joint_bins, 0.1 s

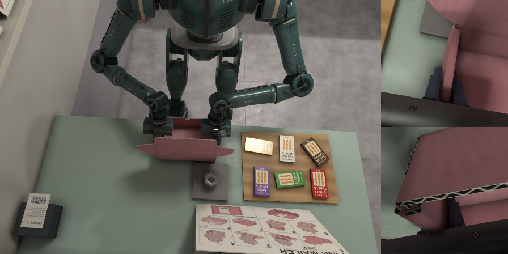R joints 30 35 -53 111 20 -84 54, 474 -162 20, 50 -3 -87, -1 100 -4, 14. L joints 51 26 -81 105 25 -85 76, 466 63 20, 50 2 -87, -1 -100 -3, 14. Torso joints 429. Base. Camera 814 -17 1063, -38 -2 -93, -6 100 0

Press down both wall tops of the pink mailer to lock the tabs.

130 131 133 143 133 115 130 70 133 131 134 142 134 116 128 70 128 128 128 128
